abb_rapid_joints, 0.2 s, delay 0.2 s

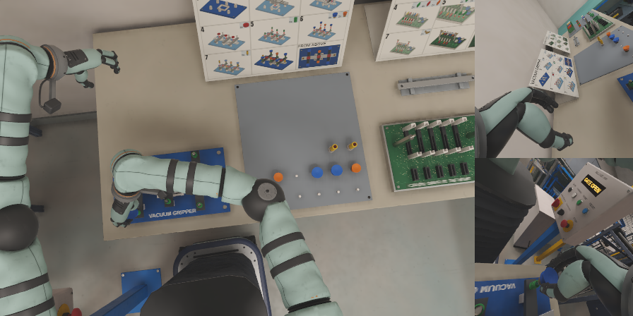R joints 77 9 -63 72 128 -92 -36, 368 144 113, 0 0 -100, -71 71 0, 22, tips 13 22 104, 21 56 105, 6 57 105. L joints 91 31 -43 36 118 -95 -12, 662 124 296, 0 0 -100, -49 87 0, 50, tips 13 -8 105, 20 -71 106, 5 -71 106. Torso joints 297. Base. Camera 308 -125 1042, 17 -2 -99, -15 -99 0
T_ROB_R: MoveAbsJ [77.2,8.5,-63.3,71.7,128.4,-91.7,-36.5], vmax, fine, tool0;
T_ROB_R: g_MoveTo 21.7;
T_ROB_R: Set_thumb [12.8,22.1,104.1];
T_ROB_R: Set_index [20.8,56.1,105.5];
T_ROB_R: Set_middle [6.4,56.7,104.9];
T_ROB_L: MoveAbsJ [91.2,31.4,-42.8,35.8,118.3,-94.9,-11.6], vmax, fine, tool0;
T_ROB_L: g_MoveTo 50.0;
T_ROB_L: Set_thumb [12.6,-8.1,104.6];
T_ROB_L: Set_index [20.3,-70.6,105.5];
T_ROB_L: Set_middle [5.4,-70.7,105.6];
Set_torso [296.7];
Set_base [0.0,0.0,0.0];

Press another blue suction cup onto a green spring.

T_ROB_R: MoveAbsJ [76.9,8.1,-63.4,70.8,128.0,-91.6,-37.2], vmax, fine, tool0;
T_ROB_R: g_MoveTo 6.4;
T_ROB_R: Set_thumb [15.8,50.3,93.0];
T_ROB_R: Set_index [18.1,39.9,100.3];
T_ROB_R: Set_middle [5.3,43.4,99.6];
T_ROB_L: Set_thumb [12.7,-7.8,104.6];
T_ROB_L: Set_index [20.3,-71.2,105.5];
T_ROB_L: Set_middle [5.4,-71.2,105.7];
